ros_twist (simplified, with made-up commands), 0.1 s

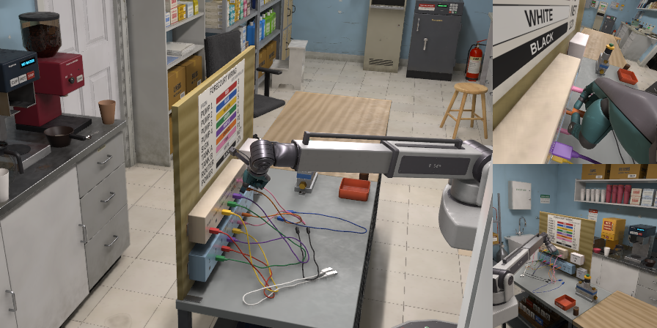R 784 291 184, 42 2 -91, -11 -99 -7, 0, tips 15 38 104, 19 57 103, 7 32 71, -8 28 65, -17 31 57. Base. Camera 331 1957 1028, 24 -89 -40, -96 -27 2

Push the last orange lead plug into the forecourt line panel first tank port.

twist: {linear: {x: 0.034, y: 0.000, z: 0.007}, angular: {x: -0.03, y: -0.33, z: -0.11}}
gripper: {position: 0.000}
thumb: {thumb_x: 0.000, thumb_y: 0.000, thumb_z: 0.000}
index: {index_x: 0.000, index_y: 0.000, index_z: 0.000}
middle: {middle_x: 0.000, middle_y: 0.000, middle_z: 0.000}
ring: {ring_x: 0.000, ring_y: 0.000, ring_z: 0.000}
little: {little_x: 0.000, little_y: 0.000, little_z: 0.000}
cmd_vel: {linear: {x: 0.000, y: 0.000}, angular: {z: 0.00}}
